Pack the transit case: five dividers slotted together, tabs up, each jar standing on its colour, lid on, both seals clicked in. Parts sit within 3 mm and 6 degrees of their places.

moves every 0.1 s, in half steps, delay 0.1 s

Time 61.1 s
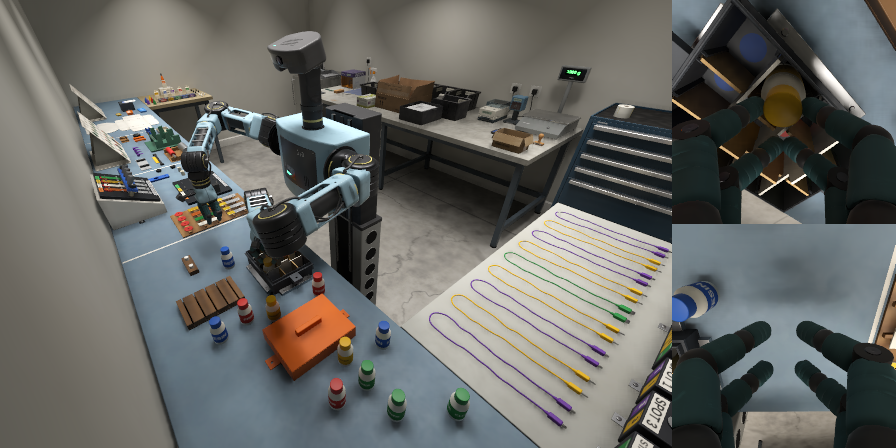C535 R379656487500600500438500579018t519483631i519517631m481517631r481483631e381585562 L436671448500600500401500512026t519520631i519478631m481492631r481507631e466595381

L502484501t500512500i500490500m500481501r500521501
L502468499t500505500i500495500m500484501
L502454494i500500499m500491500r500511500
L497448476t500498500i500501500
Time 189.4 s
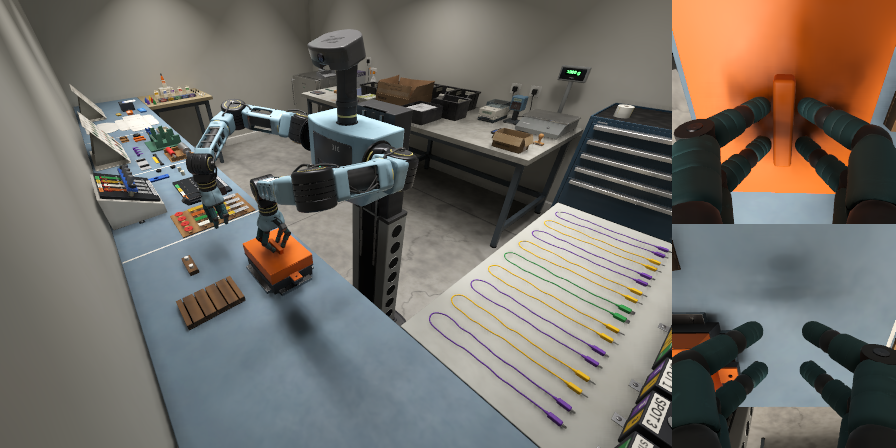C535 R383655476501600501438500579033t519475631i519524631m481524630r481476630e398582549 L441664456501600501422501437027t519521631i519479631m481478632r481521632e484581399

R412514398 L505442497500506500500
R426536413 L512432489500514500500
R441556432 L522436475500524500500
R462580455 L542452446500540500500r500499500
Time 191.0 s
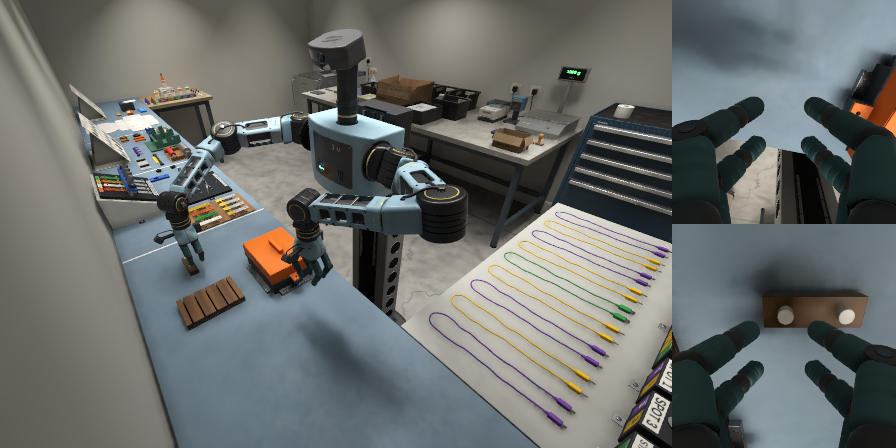C535 R367677458500600500438500578036t519474631i519526631m481526631r481474631e397594522 L480651399499600501428499569030t519523632i519477631m481477631r481523632e552584375

L560500422498532499500
L538500453
hold
hold
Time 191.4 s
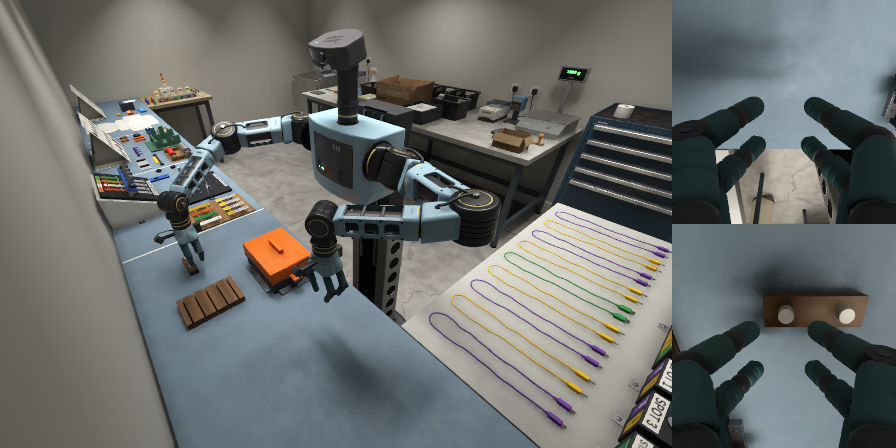C535 R367677458500600500438500579036t519474631i519526631m481526631r481474631e397594522 L487651389499600501438499578030t519523632i519477631m481477631r481523632e563588378

hold
L502500501
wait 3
R501500504 L499498504
hold
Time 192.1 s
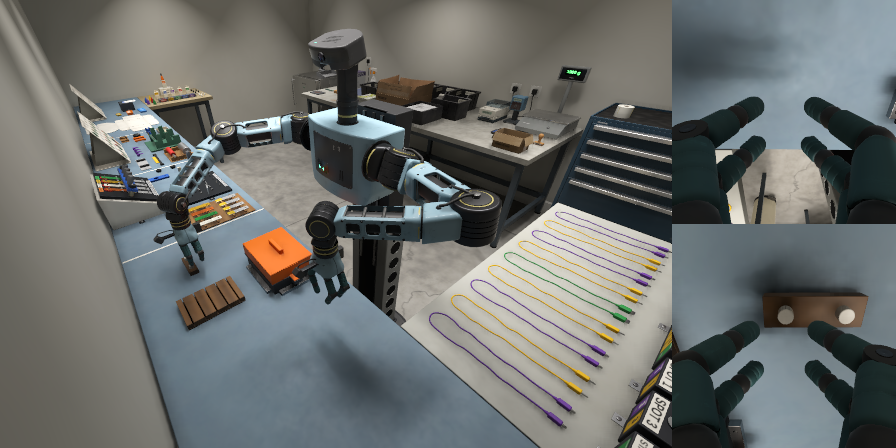C535 R367677458500600500438500578036t519474631i519526631m481526631r481474631e397594522 L488651389500600500438500578030t519523632i519477631m481477631r481523632e564588378

hold
hold
hold
R499520504t500506500i500495500m500495500r500504500
R497538503
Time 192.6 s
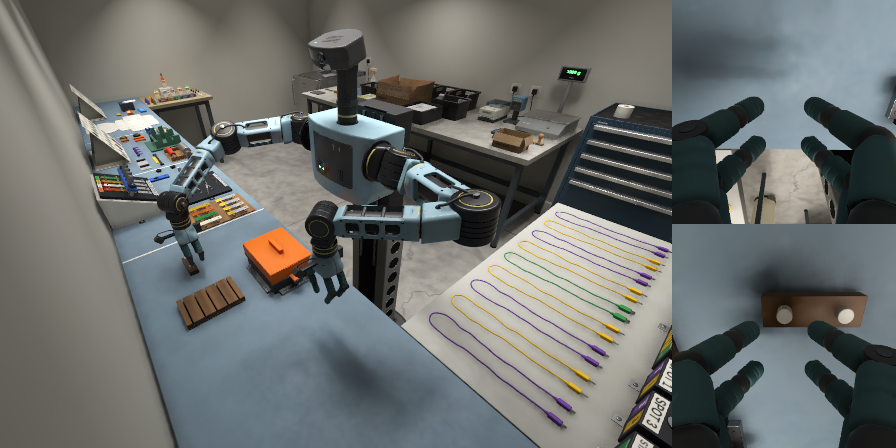C535 R367677458500600500438500579035t519474631i519526631m481526631r481475631e397594522 L488651389500600500438500578030t519523632i519477631m481477631r481523632e563588378

R497544503t500506500i500495500m500495500r500504500
R499536502t500506500i500495500m500495500r500504500
R501522502t500506500i500495500m500495500r500504500
Rt500506500i500495500m500495500r500504500
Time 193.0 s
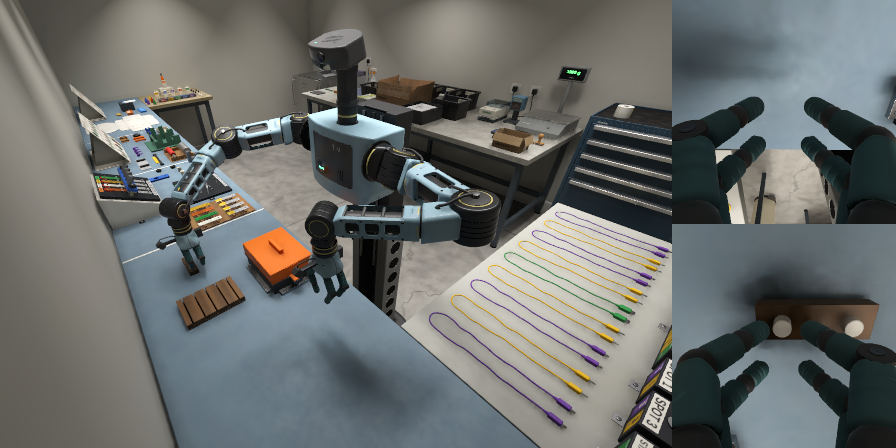C535 R366684458500600500438500579019t519484631i519519631m481519631r481480631e398598520 L487651389500600500438500578030t519523632i519477631m481477631r481523632e563588378

R501504502t500506500i500495500m500495500r500504500
Rt500501500i500495500m500495500r500504500
R501502502500502500500i500495500m500495500r500504500
Ri500500499m500495500r500504500 L499500502
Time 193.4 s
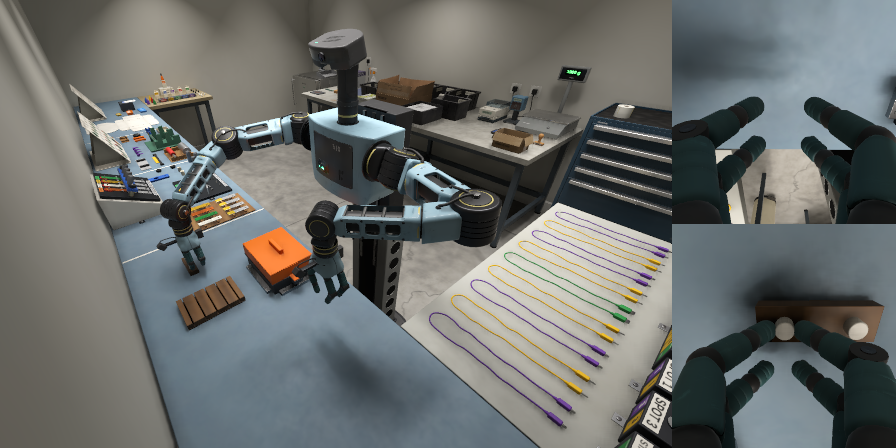C535 R366685458500600500438500579012t519486632i519515632m481513631r481485631e398598520 L488651389500600500438500578030t519523632i519477631m481477631r481523632e563588378

Rm500495500r500504500
Rm500495500r500504500
Rm500495500r500504500
Ri500501500m500496500r500504500
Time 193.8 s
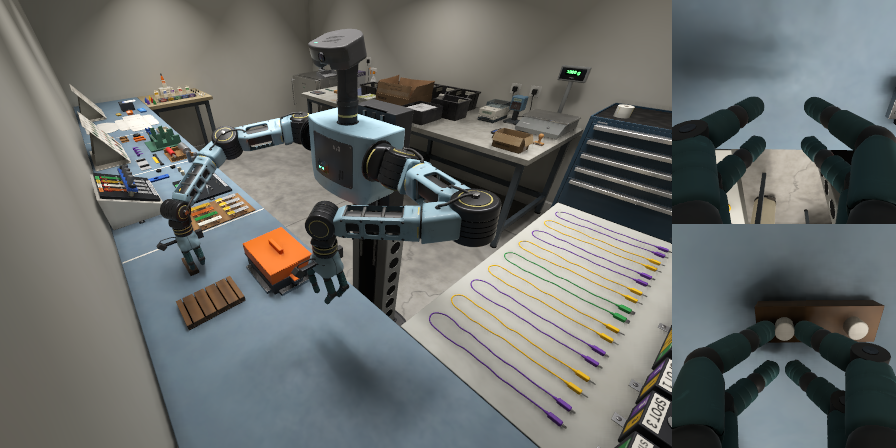C535 R366685458500600500439500579013t519486631i519516631m481508631r481489631e398598520 L488651389500600500438500578030t519523632i519477631m481477631r481523632e563588378

Rm500497500r500504500
Rr500504500
Rr500505500
Rt500503499i500496499m500495498r500504498
Rt500507497i500490496m500489494r500509495
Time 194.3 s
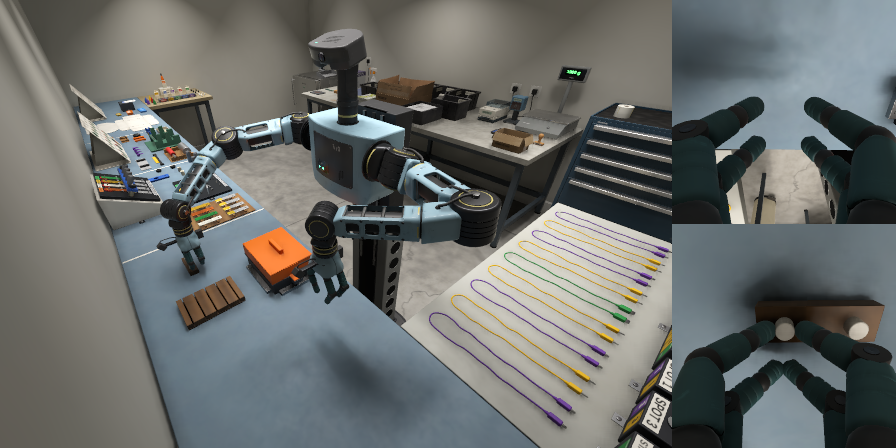C535 R366685458500600500439500579014t519486631i519516631m481506632r481492632e398598520 L488651389500600500438500578030t519523632i519477631m481477631r481523632e563588378

Rt500511496i500485494m500483491r500515492
Rt500510496
hold
R499488504
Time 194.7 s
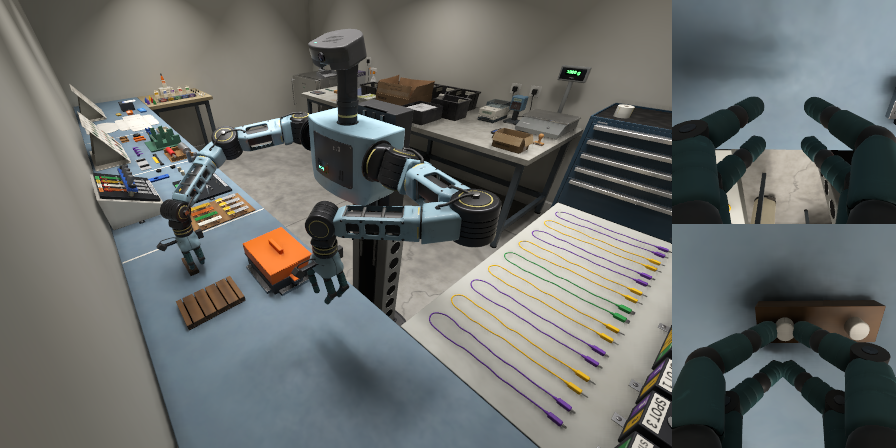C535 R366685458500600500439500579010t519488630i519514630m481504631r481493631e398598520 L488651389500600500438500578030t519523632i519477631m481477631r481523632e563588378

R499470504
R501436502500504500500
R504400501500512500500
R518376497500522500500
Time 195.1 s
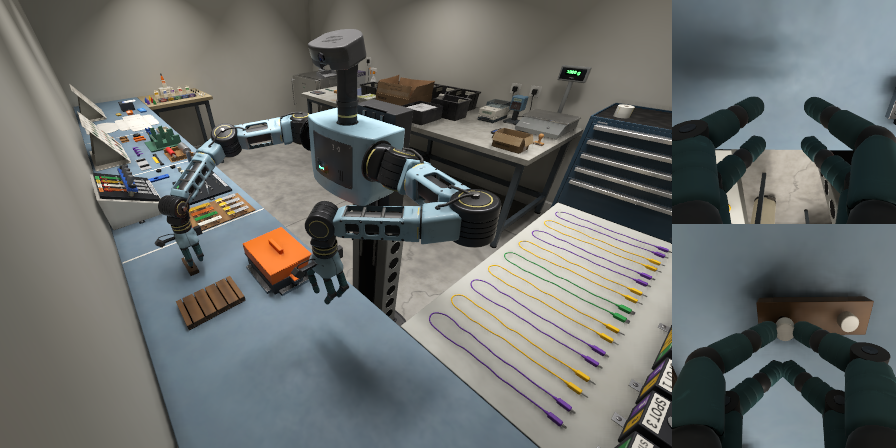C535 R366679458500600500439500580010t519488630i519514630m481504631r481493631e398596522 L487651389500600500438500578030t519523632i519477631m481477631r481523632e563588378

R536364490500534500500e499430523
R567380481500542500500e503432518
R594410473500548500500e505442504
R620446464501554498500e507456490
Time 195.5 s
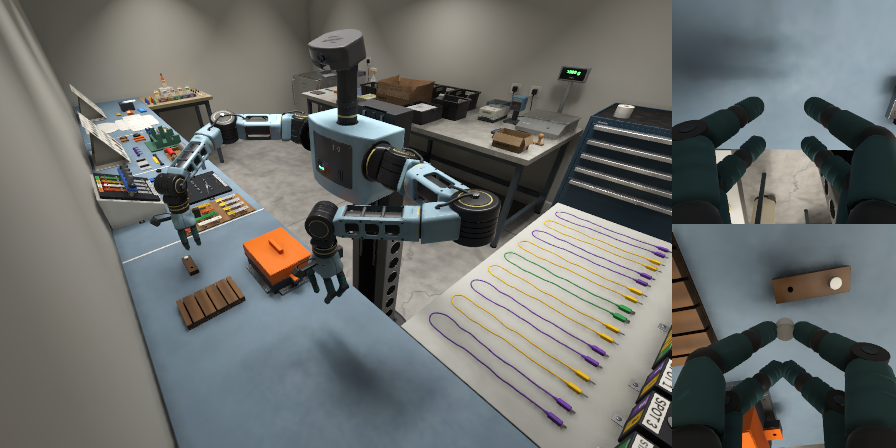C535 R372659456499600500455500589010t519488630i519514630m481504631r481493631e397586526 L487651389500600500438500578030t519523632i519477631m481477631r481523632e563588378

R640472459501560498500
R652490455501566498500
R659496453501572498500
R661500453501574498500
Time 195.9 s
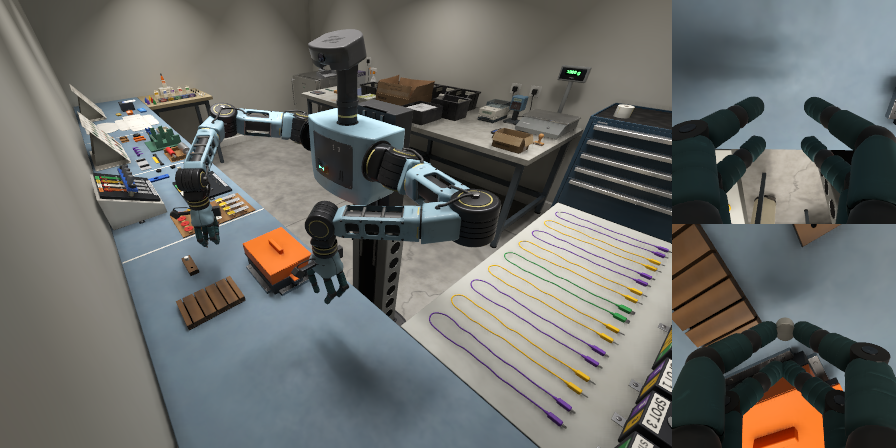C535 R397655448499600500491500600009t519488630i519514630m481504631r481493631e399578522 L488651389500600500438500578030t519523632i519477631m481477631r481523632e563588378

R661500453499574498500
R661500453499574498500
R659500453499574498500e537480413
R659500453501572498500
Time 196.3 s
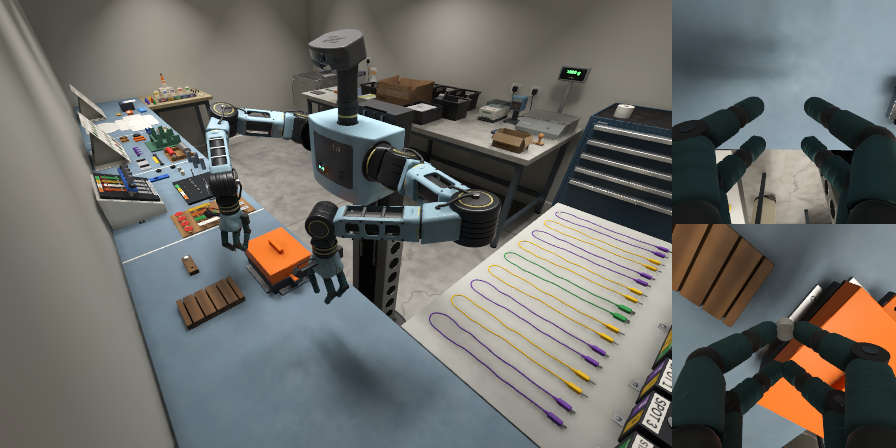C535 R422655440499600500532500595009t519488630i519514630m481504631r481493631e403575510 L488651389500600500438500578030t519523632i519477631m481477631r481523632e563588378

R661500453501568498500
R660502455501564498500
R658508455498560499500
R640524461498552499500
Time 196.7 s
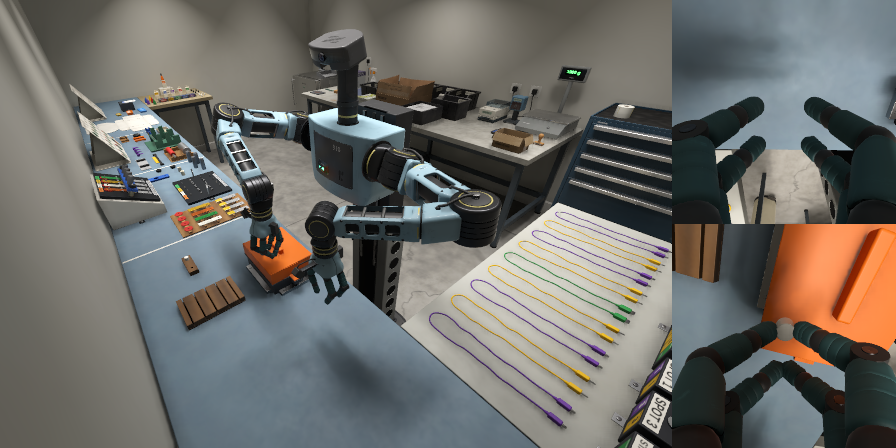C535 R444655433499600501561500579009t519488630i519514630m481504631r481493631e410573498 L488651389500600500438500578030t519523632i519477631m481477631r481523632e563588378

R612546470498542499500
R577562480499530498500
R543564490499518498500
R518550497
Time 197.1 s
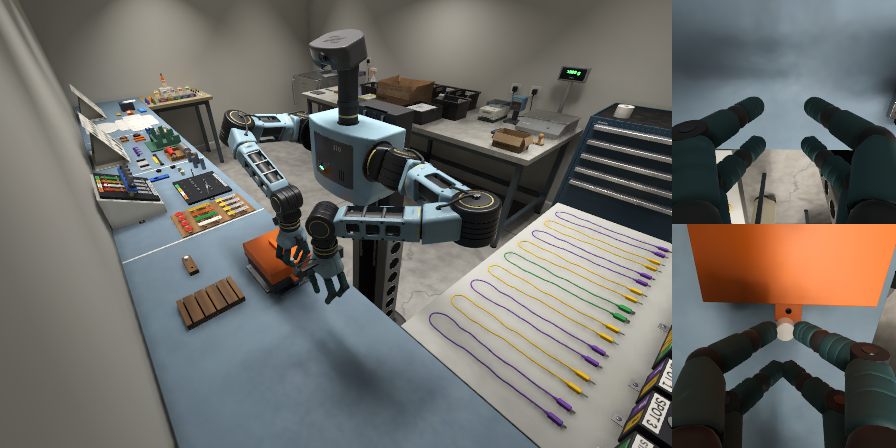C535 R463663428499600501578500563009t519488630i519514630m481504631r481493631e421577484 L488651389500600500438500578030t519523632i519477631m481477631r481523632e563588378

hold
R501512502
hold
hold
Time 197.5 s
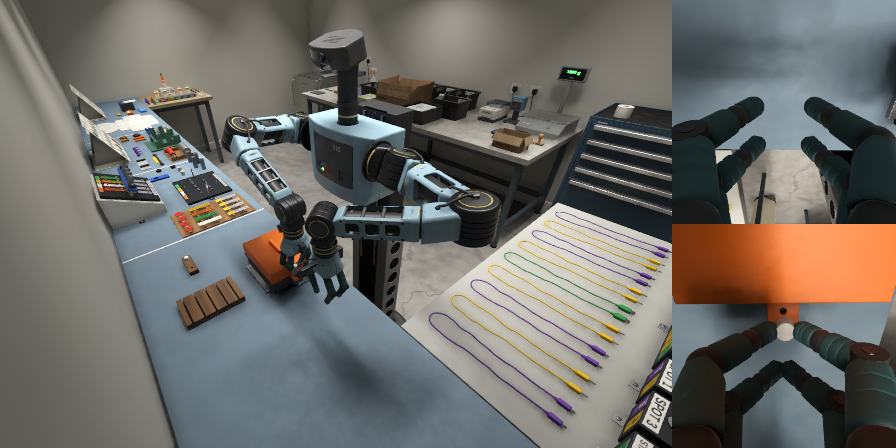C535 R463667428500600501579500562009t519488630i519514630m481504631r481493631e422579483 L488651389500600500438500578030t519523632i519477631m481477631r481523632e563588378

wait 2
R499502504
R497504503
R497508503
R498512501
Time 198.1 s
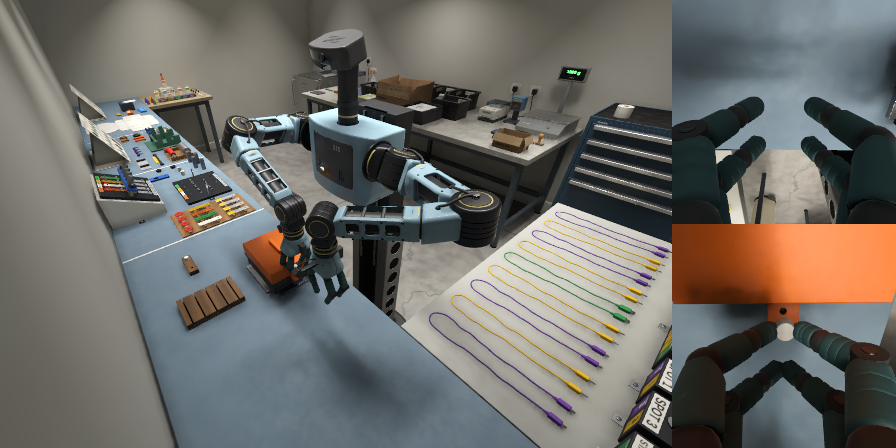C535 R463668428500600500579500562009t519488630i519514630m481504631r481493631e422579483 L488651389500600500438500578030t519523632i519477631m481477631r481523632e563588378

R498514501
R499514502
R501514504
R501512504
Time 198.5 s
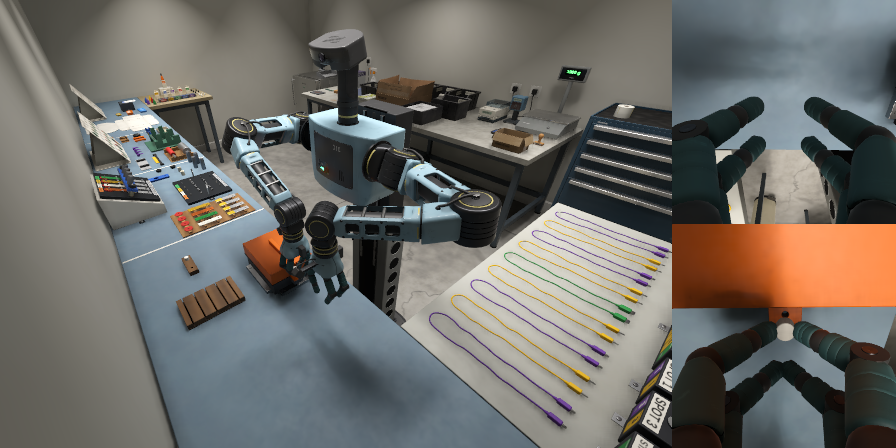C535 R463670428500600501579500562009t519488630i519514630m481504631r481493631e422580482 L488651389500600500438500578030t519523632i519477631m481477631r481523632e563588378

R501512502
R501512502
R501512502
R499512502
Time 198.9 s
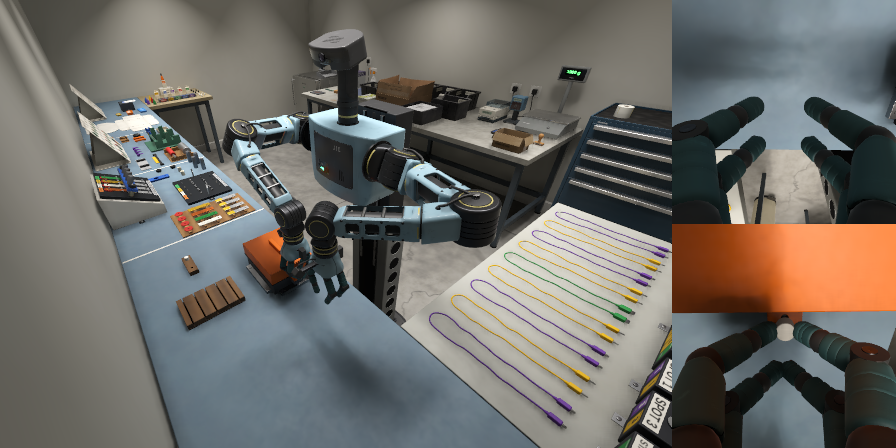C535 R463672428500600500579500562009t519488630i519514630m481504631r481493631e422581482 L488651389500600500438500578030t519523632i519477631m481477631r481523632e563588378

R499510502
R499510504
hold
hold
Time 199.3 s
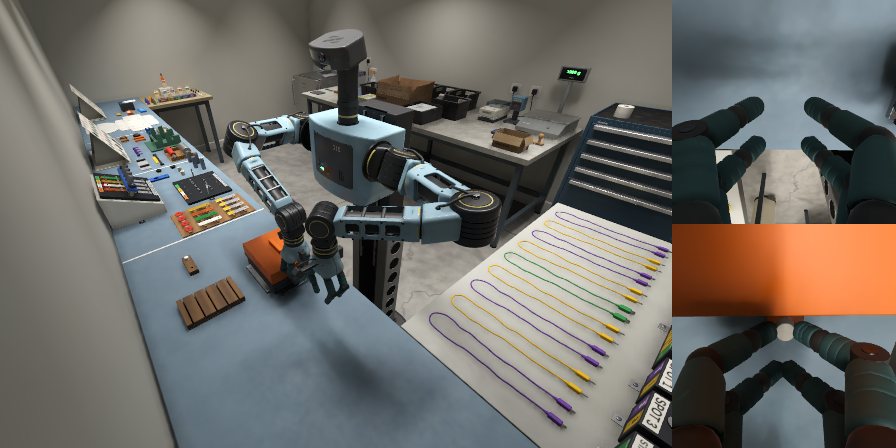C535 R463674428500600500579500562009t519488630i519514630m481504631r481493631e422582482 L488651389500600500438500578030t519523632i519477631m481477631r481523632e563588378

R501500502
hold
hold
Rt500505498i500493497m500492496r500507496
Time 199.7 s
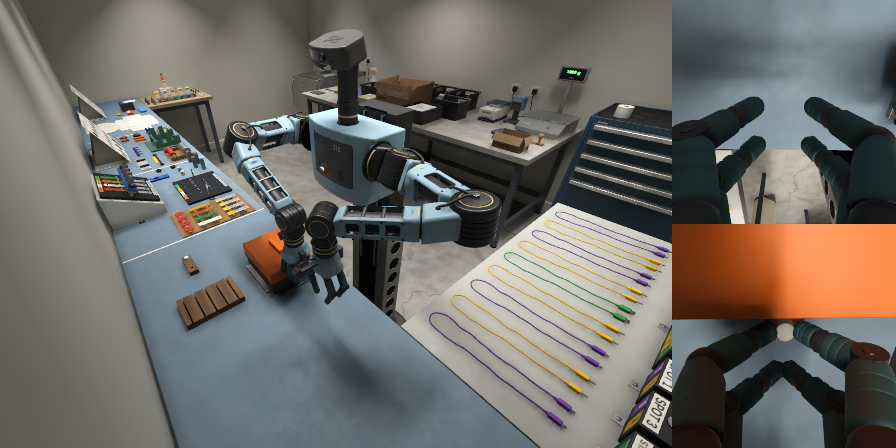C535 R463674428500600500579500562009t519488630i519514630m481504631r481493631e422583482 L488651389500600500438500578030t519523632i519477631m481477631r481523632e563588378

R499494502t499500500i500501500m500499500r500499500
R499490502t500498500i500502500m500502500r500498500
R499482502t500496500i500504500m500504500r500497500
R501464504t500489500i500510500m500516500r500487500
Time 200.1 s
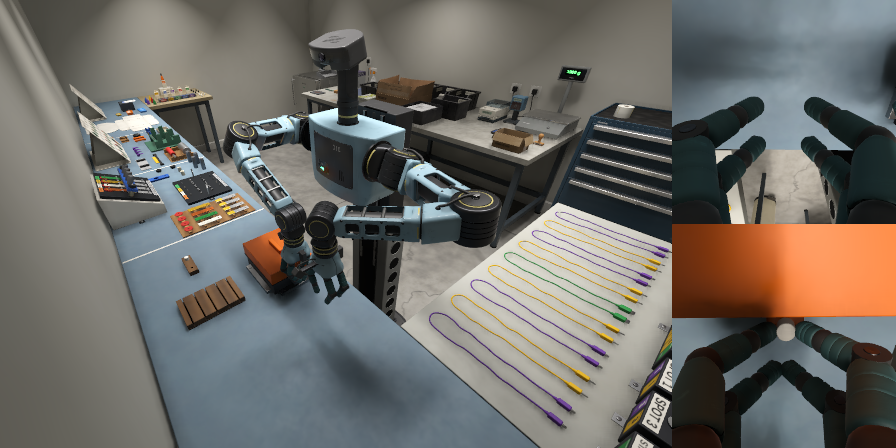C535 R463674428500600500579500562013t518487631i519516630m481505631r481491631e422582482 L488651389500600500438500578030t519523632i519477631m481477631r481523632e563588378

R499444504500498500500t500487500i500513500m500519500r500484500
R491422508500490500500t500491500i500508500m500516500
R478412512500484500500i500502501
R447422523500474500500
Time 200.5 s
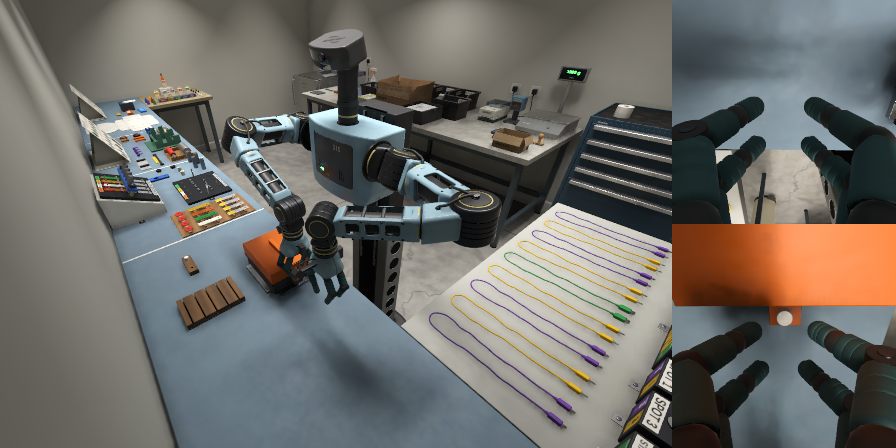C535 R462664428500600500577500564037t518474631i519527630m481523631r481476631e420576485 L488651389500600500438500578030t519523632i519477631m481477631r481523632e563588378

R416442535500468500500
R385466548500460500500r500499500
R365484557500454500500e436490591
R353494562502446501500
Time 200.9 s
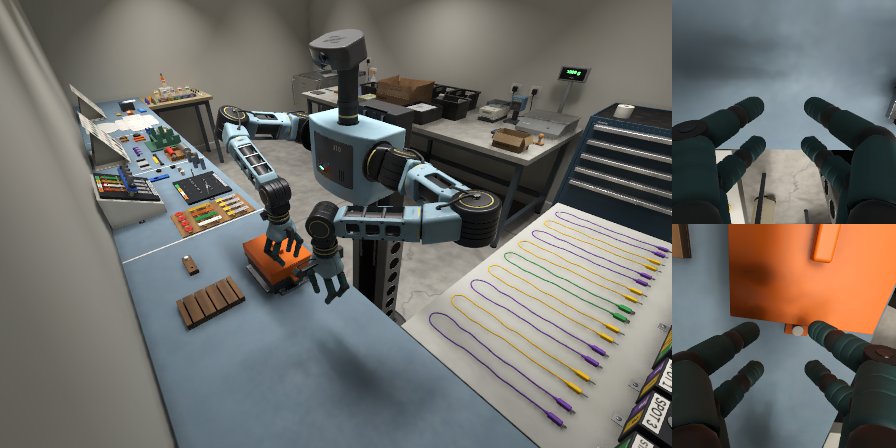C535 R449655433500600500564500577036t518474631i519526631m481526631r481474631e410573497 L488651389500600500438500578030t519523632i519477631m481477631r481523632e563588378

R351498563502442501500
R351500563502438501500
R353500564499436502500
R353500562499434502500
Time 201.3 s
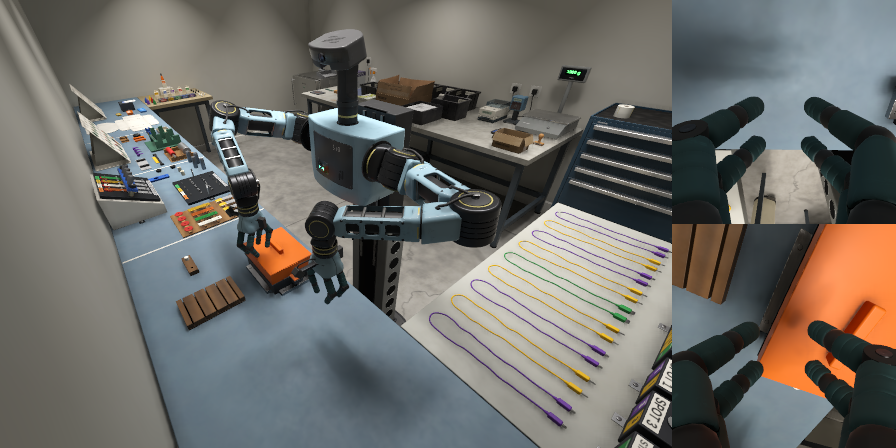C535 R425655443501600500537500593036t518474631i519526631m481526631r481474631e402574514 L488651389500600500438500578030t519523632i519477631m481477631r481523632e563588378

R351500561499434502500
R351500561501434502500
R351500563501434502500
R351500563501434502500
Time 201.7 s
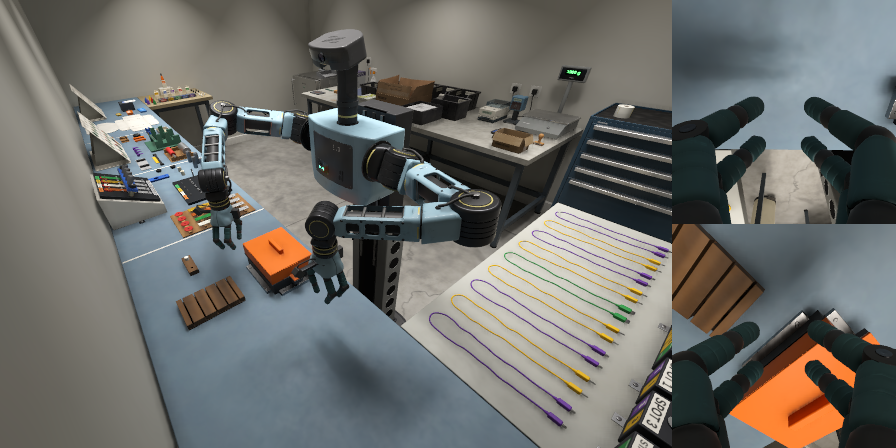C535 R404655451501600500506500600036t518474631i519526631m481526631r481474631e399577524 L488651389500600500438500578030t519523632i519477631m481477631r481523632e563588378

R351500563499436502500e493516542
R351504561499440502500
R356510560499444502500
R370532554499450502500
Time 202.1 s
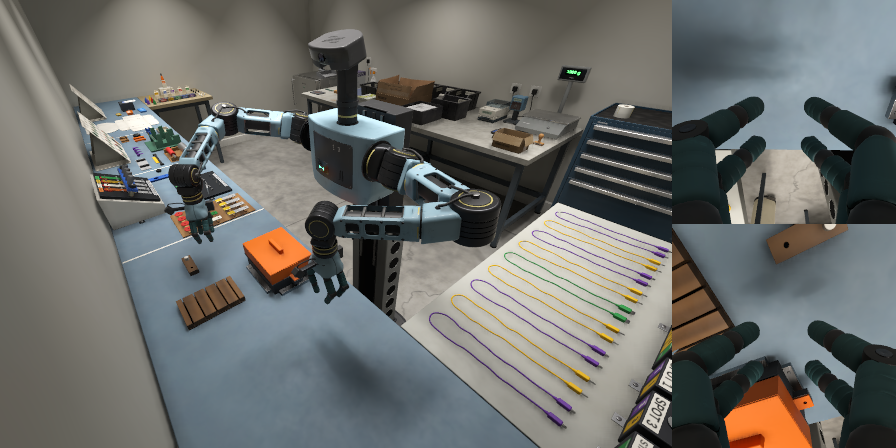C535 R376655462501600500467500594036t518474631i519526631m481526631r481474631e397581533 L488651389500600500438500578030t519523632i519477631m481477631r481523632e563588378

R392556544499456502500
R425584531499462502500
R455602517501468502500
R481598509501478502500
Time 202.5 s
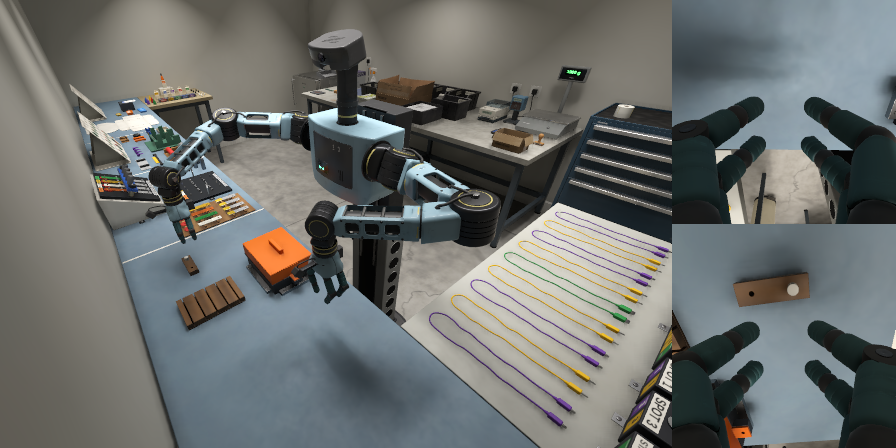C535 R361663468501600500447501585036t518474631i519526631m481526631r481474631e396586533 L487651389500600500438500578030t519523632i519477631m481477631r481523632e563588378

R493578502
R500548500499494502500
hold
hold
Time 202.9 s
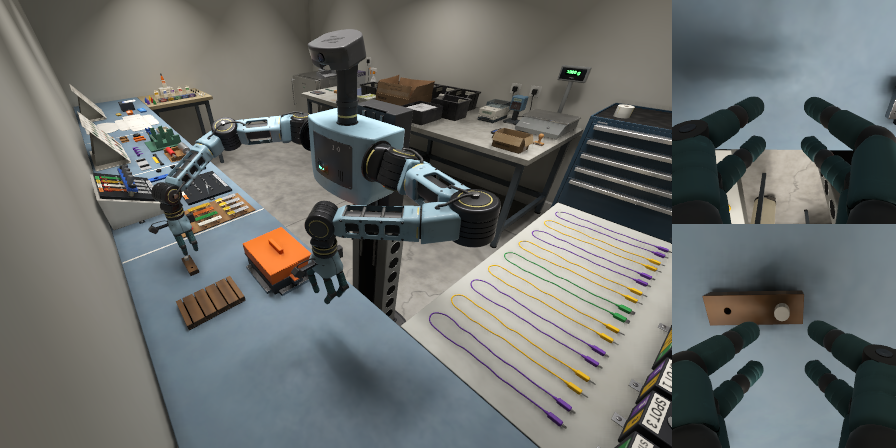C535 R358676469501600501439500579036t518474631i519526631m481526631r481474631e396593529 L487651389500600500438500578030t519523632i519477631m481477631r481523632e563588378

hold
hold
R502520501498500501500t500504501i500494500m500495500r500505500
R501538498
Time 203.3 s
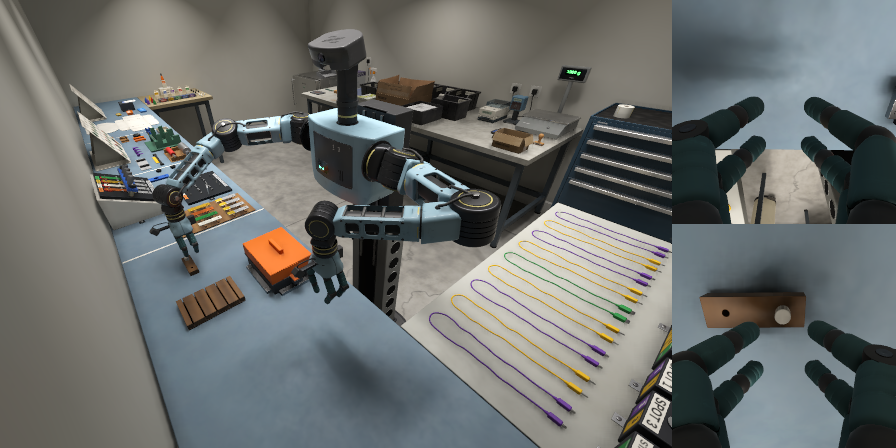C535 R358678469500600500438500579034t518475631i519525631m481525631r481475631e396594529 L488651389500600500438500578030t519523632i519477631m481477631r481523632e563588378

R502546499t500504500i500494500m500495500
R502536501t500506500i500494500m500495500r500505500
R502522501t500506500i500494500m500495500
Rt500505500i500494500m500495500r500504500
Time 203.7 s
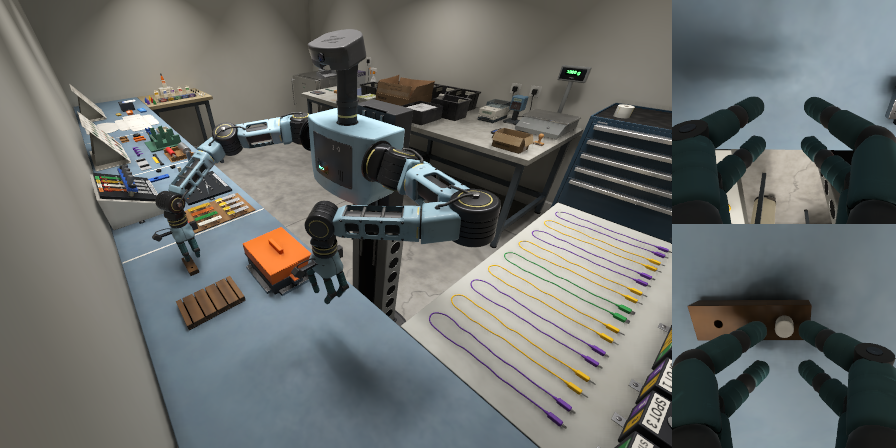C535 R358684469500600500438500579019t518482631i519517631m481519631r481481631e397598527 L487651389500600500438500578030t519523632i519477631m481477631r481523632e563588378

Rt500506500i500494500m500495500r500504500
Rt500505500i500494500m500495500r500504500
Rt500506500i500494500m500495500r500504500
Rt500500499i500499499m500495500r500504500
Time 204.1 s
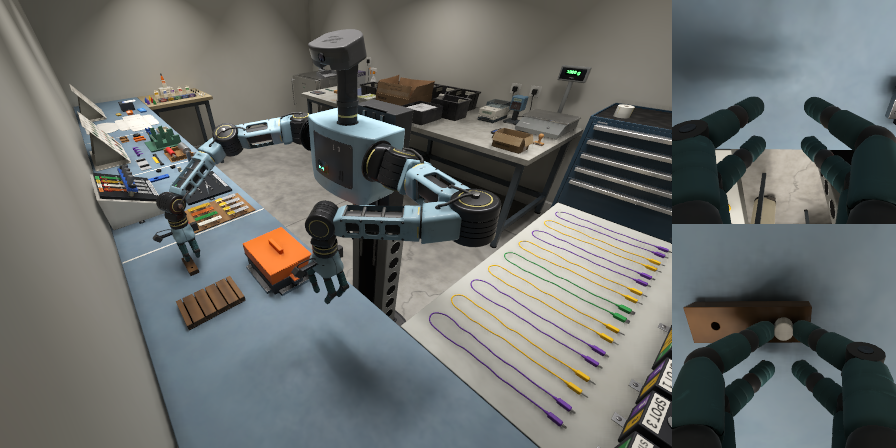C535 R358685469500600499438500579012t518486632i519514632m481514631r481485631e397598527 L488651389500600500438500578030t519523632i519477631m481477631r481523632e563588378

Rm500495500r500504500
Rm500495500r500504500
Rm500495500r500504500
Ri500499500m500496500r500504500
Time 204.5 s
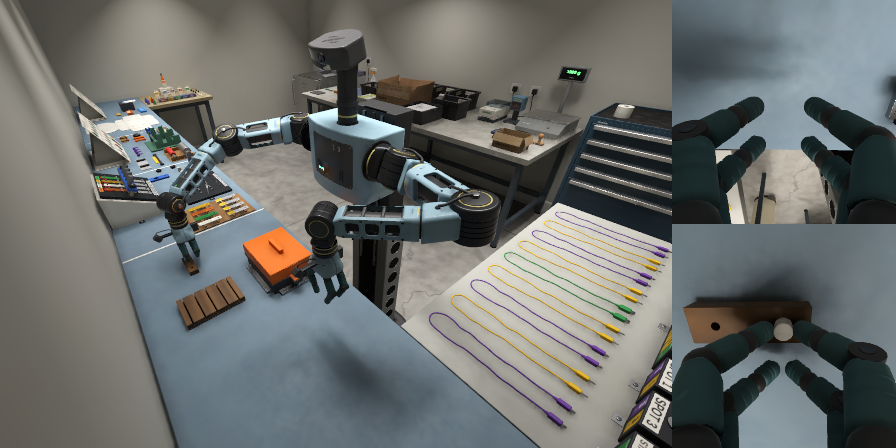C535 R358685469500600500438500579013t518485631i519514631m481508631r481489631e397598527 L487651389500600500438500578030t519523632i519477631m481477631r481523632e563588378

Rm500497500r500504500
Rt500499500r500505500
Rt500502500i500496499m500496499r500503499
Rt500506498i500490496m500490495r500508496
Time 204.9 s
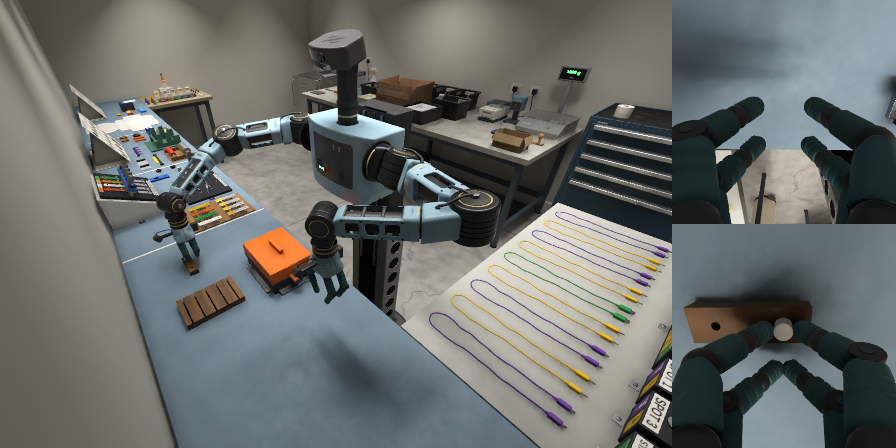C535 R358685469500600499438500579013t518485631i519514631m481506632r481492632e397598527 L488651389500600500438500578030t519523632i519477631m481477631r481523632e563588378

Rt500510496i500484493m500484491r500514492
Rt500510496i500484493m500484491r500515492
Rt500510496r500515492
hold
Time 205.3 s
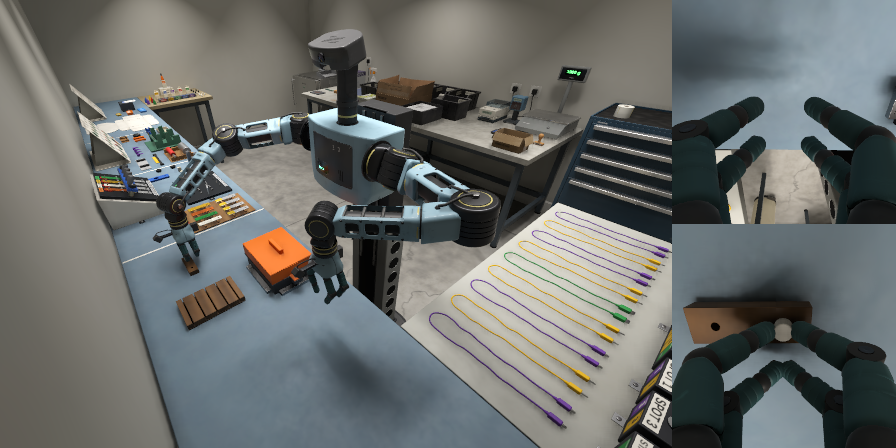C535 R358685469500600499438500579009t518487630i519512630m481504631r481493631e397598527 L487651389500600500438500578030t519523632i519477631m481477631r481523632e563588378

R501488502 L496500511500504500500t500497499i500504499m500505499r500495499
R501468502 L488502532500510500500t500491497i500512496m500513496r500487496e473484492
R506436502500494500500 L474504557500528500500t500496499i500505499m500505499r500494499
R513402504500478500500 L463506581500550500500t500492498i500512497m500512496r500488496
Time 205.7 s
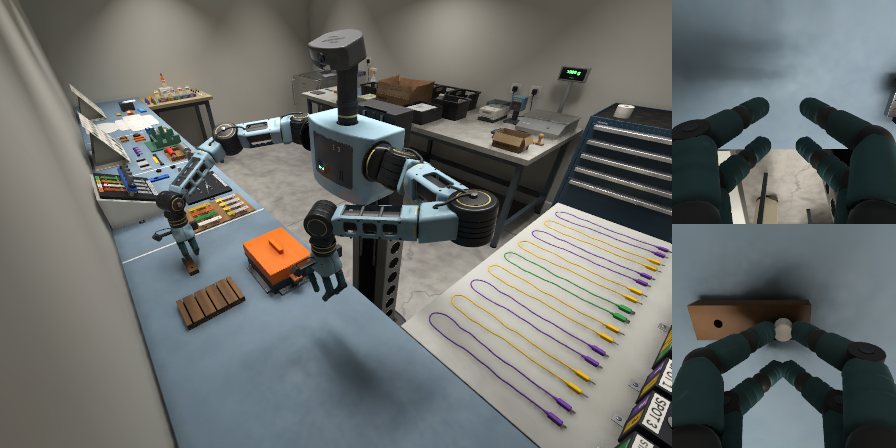C535 R358682469500600499438500579009t518487630i519512630m481504631r481493631e397597528 L486651391500600500440500580018t519518630i519483629m481484630r481516630e562588377

R529388509500462500500 L457508593500572500500t500502502i500497502m500496502r500504502
R550392515500446500500e501440552 L455510599502588501500r500506502
R577414522500434500500 L457510598502598501500t500504501
R603444525502422499500 L458510596502604501500m500497501e395478495
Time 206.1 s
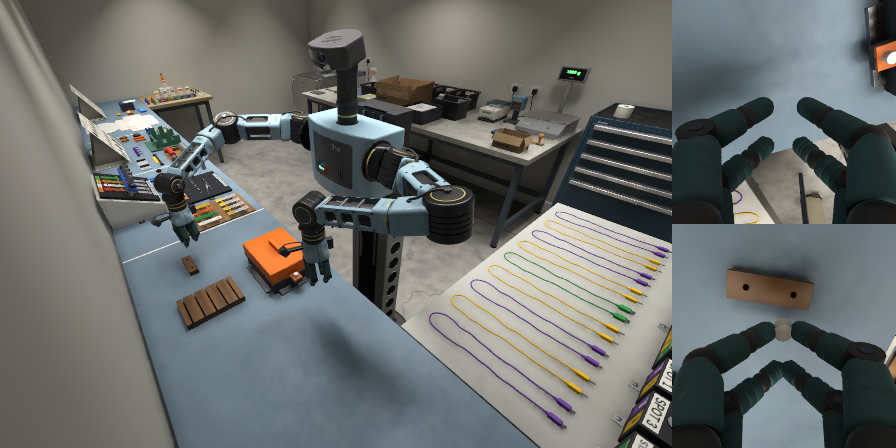C535 R364664470499600499420500561009t518487630i519512630m481504631r481493630e396586537 L478653408500600500482500598020t519518631i519483631m481482631r481518631e545583374

R621470529502412499500 L459510592502604501500e393478502
R630488532502404499500 L460512590502602501500
R634496533501400498500 L462518582502596501500i500499500
R638498534501398498500 L466528575502590501500
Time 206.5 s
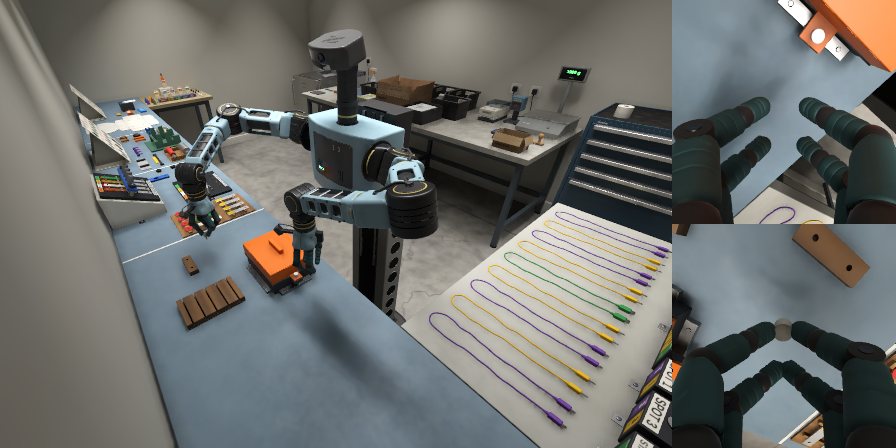C535 R381661474499600499402499521009t518487630i519512630m481504631r481493630e397584545 L472655420501600500532500595021t519519631i519482631m481481631r481519631e532580374

R642500535501398498500e510496536 L473544561501580502500
R646500535502400499500 L482564545501572502500
R642506533502410499500 L490572526501556502500
R633514530502426499500 L496572513502540501500
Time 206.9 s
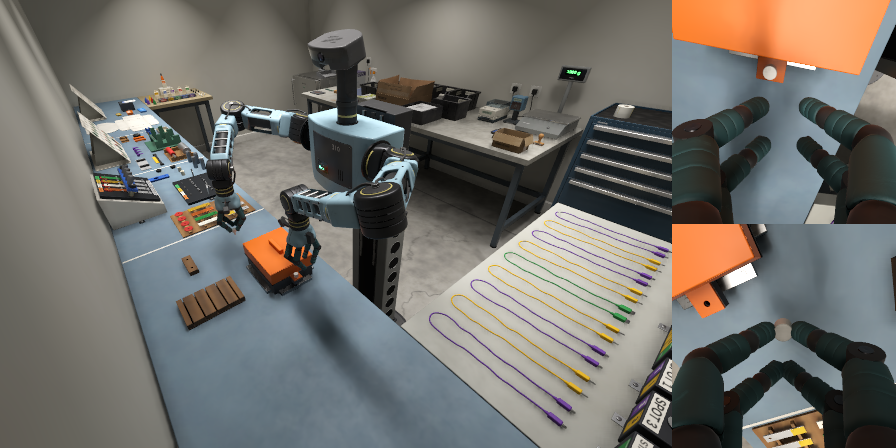C535 R406661480499600499408498461009t518487630i519512630m481504631r481493631e399583553 L468664430501600500572500569022t519519631i519481631m481481631r481519631e515583377

R605526526501446496500 L501556504
R570536517501466496500
R539536510501480496500 L502514501499504502500
hold
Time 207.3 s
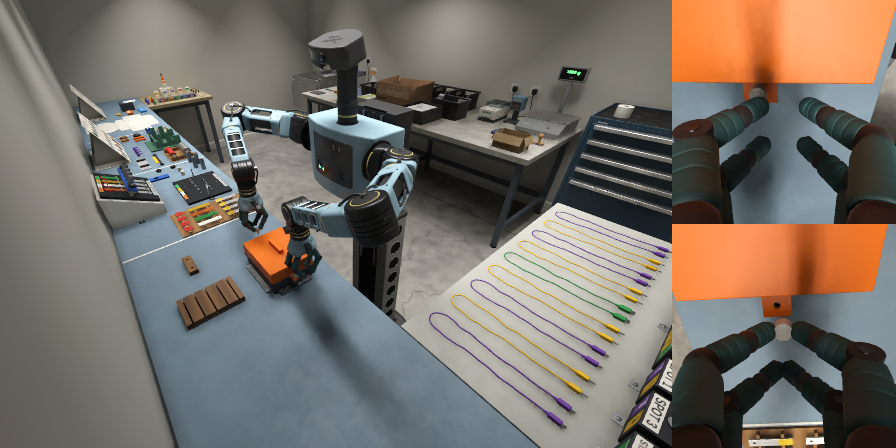C535 R418665483500600500420499440009t518487630i519512630m481504631r481493631e399584553 L467671431501600500579499562022t519519631i519481631m481481631r481519631e513587377

R508512502
hold
hold
hold
hold
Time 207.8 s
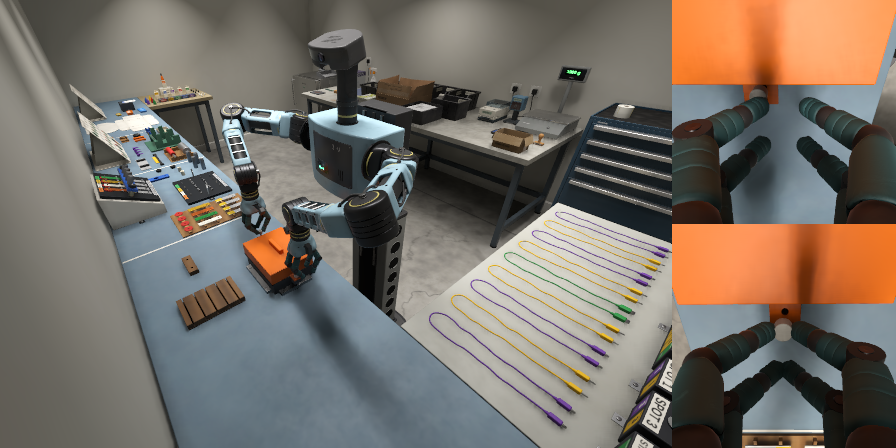C535 R420667484501600500421500438009t518487630i519512630m481504631r481493631e399586552 L467671431500600500579500561022t519519631i519481631m481481631r481519631e513587377

hold
hold
R502500499
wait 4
R502500501
R499502502
R499506502
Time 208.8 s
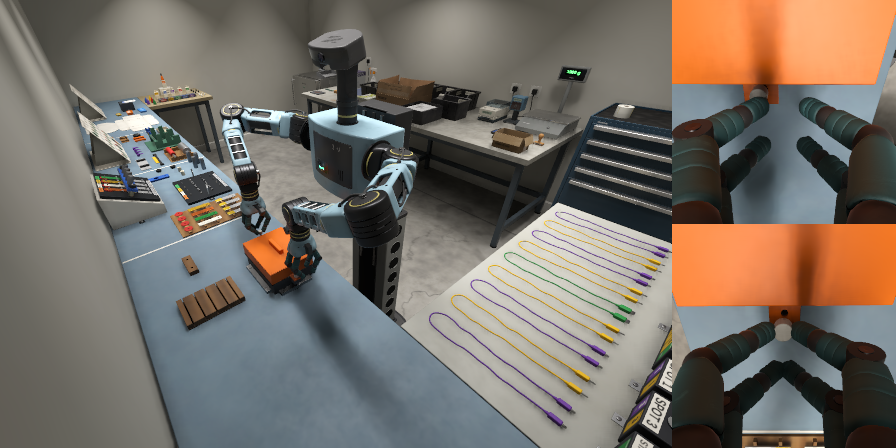C535 R420667483500600500421500438009t518487630i519512630m481504631r481493631e399586552 L467671431500600500579500561022t519519631i519481631m481481631r481519631e513587377

R499510502
R499512502
R500512500
R500512500
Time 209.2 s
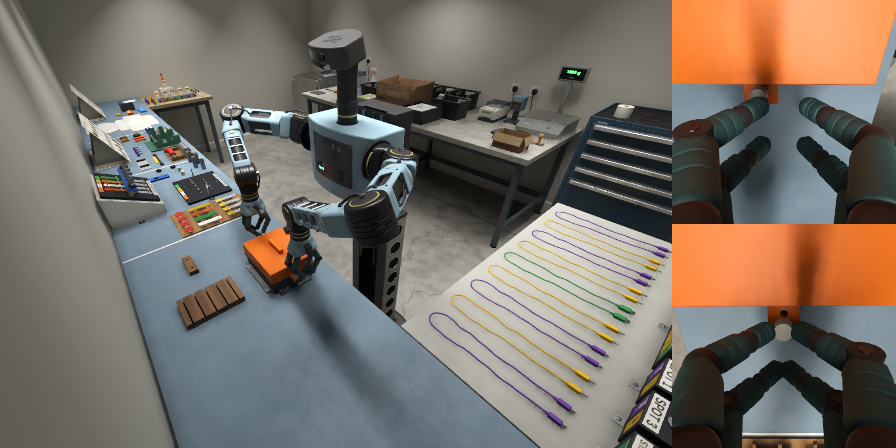C535 R419669484501600500421501438009t518487630i519512630m481504631r481493630e399587552 L467671431500600500579500561022t519519631i519481631m481481631r481519631e513587377

R502512501
R502512501
R502512501
R502512501
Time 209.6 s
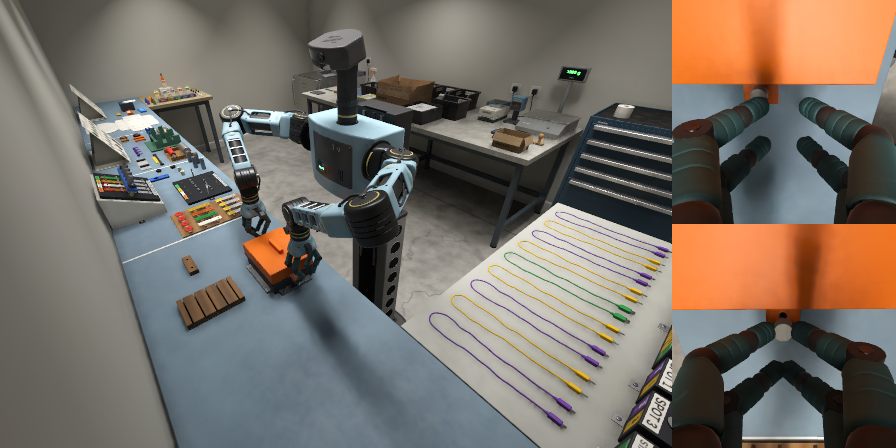C535 R419671483500600500421500438009t518487630i519512631m481504631r481493631e398587551 L467671431500600500579500561022t519519631i519481631m481481631r481519631e513587377

R502512501
R502512501
R502510501
R502510501
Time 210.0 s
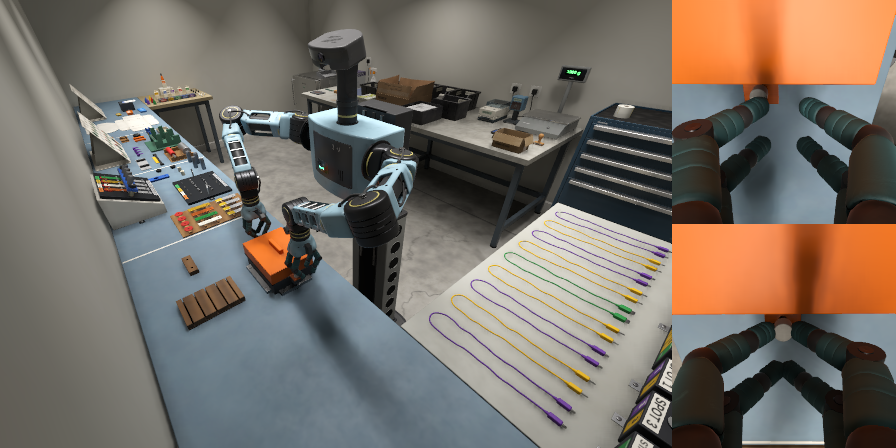C535 R419673483501600500421500438009t518487630i519512630m481504631r481493630e398588551 L467671431500600500579500561022t519519631i519481631m481481631r481519631e513587377

R502510501
hold
hold
R501502502
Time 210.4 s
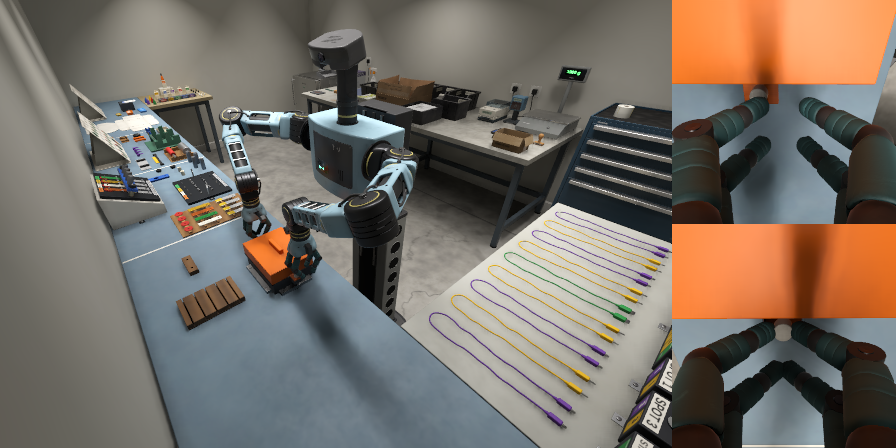C535 R419675483501600500421500438009t518487630i519512631m481504631r481493630e398589550 L467671431500600500579500561022t519519631i519481631m481481631r481519631e513587377

hold
hold
hold
R502498501t500507497i500488495m500488494r500511494
